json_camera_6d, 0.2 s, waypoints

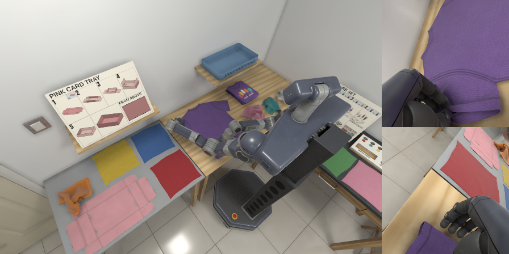R 186 179 1344, -8 57 82, -80 45 -39, 47, tips 15 16 124, 21 78 125, 4 78 125, -12 78 122, -28 80 109. L -79 12 1476, -7 51 86, -44 76 -48, 0, tips 15 -50 120, 18 -59 126, 3 -53 124, -12 -49 122, -27 -51 109. Base. Camera 1225, 2 -58 -81
{"right": {"position": [0.186, 0.179, 1.344], "rotation": [0.594, 0.684, -0.423, -0.800, 0.453, -0.393], "gripper": 0.047, "thumb": [0.015, 0.016, 0.124], "index": [0.021, 0.078, 0.125], "middle": [0.004, 0.078, 0.125], "ring": [-0.012, 0.078, 0.122], "little": [-0.028, 0.080, 0.109]}, "left": {"position": [-0.079, 0.012, 1.476], "rotation": [0.895, 0.413, -0.167, -0.439, 0.757, -0.484], "gripper": 0.000, "thumb": [0.015, -0.050, 0.120], "index": [0.018, -0.059, 0.126], "middle": [0.003, -0.053, 0.124], "ring": [-0.012, -0.049, 0.122], "little": [-0.027, -0.051, 0.109]}, "base": [0.000, 0.000, 0.000]}

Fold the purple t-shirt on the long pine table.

{"right": {"position": [0.181, 0.185, 1.347], "rotation": [0.594, 0.694, -0.407, -0.800, 0.457, -0.388], "gripper": 0.047, "thumb": [0.015, 0.016, 0.124], "index": [0.021, 0.078, 0.125], "middle": [0.004, 0.078, 0.125], "ring": [-0.012, 0.078, 0.122], "little": [-0.028, 0.081, 0.109]}, "left": {"position": [-0.079, 0.013, 1.478], "rotation": [0.895, 0.413, -0.167, -0.440, 0.756, -0.486], "gripper": 0.000, "thumb": [0.019, -0.071, 0.108], "index": [0.020, -0.036, 0.117], "middle": [0.005, -0.046, 0.120], "ring": [-0.012, -0.050, 0.122], "little": [-0.028, -0.052, 0.109]}, "base": [0.000, 0.000, 0.000]}
